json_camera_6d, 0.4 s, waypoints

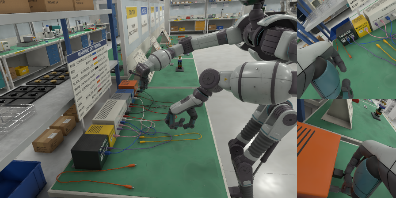R -50 -58 1715, -13 90 42, 35 -36 87, 0, tips 24 46 133, 28 64 135, 9 56 78. L 139 132 902, 4 92 39, 100 -5 1, 10, tips 24 -37 133, 26 -80 136, 9 -54 93. Base. Camera 675, -5 -91 -40
{"right": {"position": [-0.050, -0.058, 1.715], "rotation": [-0.928, -0.260, 0.267, 0.349, -0.355, 0.867], "gripper": 0.000, "thumb": [0.024, 0.046, 0.133], "index": [0.028, 0.064, 0.135], "middle": [0.009, 0.056, 0.078]}, "left": {"position": [0.139, 0.132, 0.902], "rotation": [-0.030, -0.387, 0.922, 0.999, -0.050, 0.012], "gripper": 0.010, "thumb": [0.024, -0.037, 0.133], "index": [0.026, -0.080, 0.136], "middle": [0.009, -0.054, 0.093]}, "base": [0.000, 0.000, 0.000]}

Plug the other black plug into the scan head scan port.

{"right": {"position": [-0.069, -0.059, 1.718], "rotation": [-0.927, -0.260, 0.269, 0.351, -0.356, 0.866], "gripper": 0.000, "thumb": [0.027, 0.066, 0.122], "index": [0.033, 0.045, 0.122], "middle": [0.009, 0.056, 0.079]}, "left": {"position": [0.139, 0.132, 0.902], "rotation": [-0.030, -0.387, 0.922, 0.999, -0.051, 0.012], "gripper": 0.010, "thumb": [0.024, -0.037, 0.134], "index": [0.026, -0.079, 0.136], "middle": [0.009, -0.054, 0.093]}, "base": [0.000, 0.000, 0.000]}
